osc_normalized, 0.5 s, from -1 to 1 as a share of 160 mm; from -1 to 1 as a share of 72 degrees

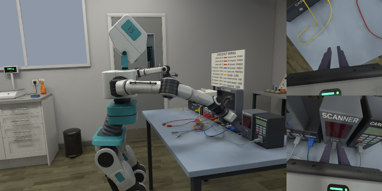R 738 -251 46, 70 13 -70, 18 -98 0, 21. L 411 383 143, 10 -2 -99, -20 -98 0, 22. Base. Camera 191 -1325 444, -1 99 -15, 100 0 -5

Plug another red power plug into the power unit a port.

[-0.137, -0.025, 0.142, -0.001, 0.007, 0.000, 0.60, 0.008, -0.120, -0.020, -0.003, -0.022, 0.123, 0.66, -0.002, 0.000, -0.001]
